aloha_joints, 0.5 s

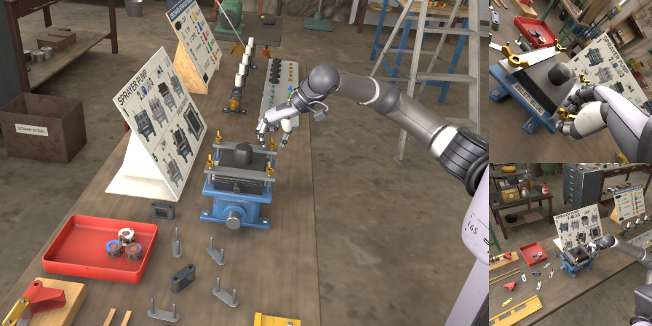R joints 111 81 91 109 -106 -84 45, 484 -341 161, 0 0 -100, 95 -32 0, 27, tips 12 20 104, 20 59 105, 5 59 105, -8 35 52. Torso joints 697. Base. Camera 806 553 677, -23 -82 -52, -97 22 8
[1.930, 1.420, 1.595, 1.906, -1.858, -1.457, 0.791, 0.33, 0.012, 0.020, 0.104, 0.020, 0.059, 0.105, 0.005, 0.059, 0.105, -0.008, 0.035, 0.052, 0.697, 0.000, 0.000, 0.000]

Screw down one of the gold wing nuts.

[1.995, 1.372, 1.626, 1.845, -1.819, -1.538, 0.756, 0.33, 0.013, 0.019, 0.104, 0.020, 0.059, 0.105, 0.006, 0.059, 0.105, -0.008, 0.034, 0.055, 0.697, 0.000, 0.000, 0.000]
